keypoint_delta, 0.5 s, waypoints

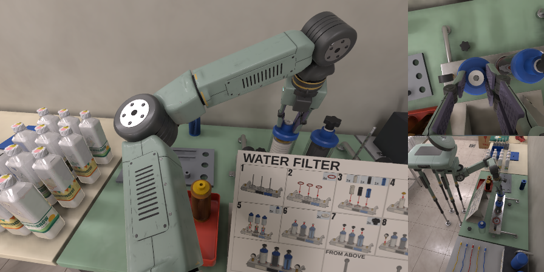R 242 300 457, 10 94 33, 96 0 -30, 32. Base. Camera 544, 0 61 79, 100 0 0

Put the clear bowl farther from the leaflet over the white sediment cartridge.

R500512500508500497492499503 B500500500
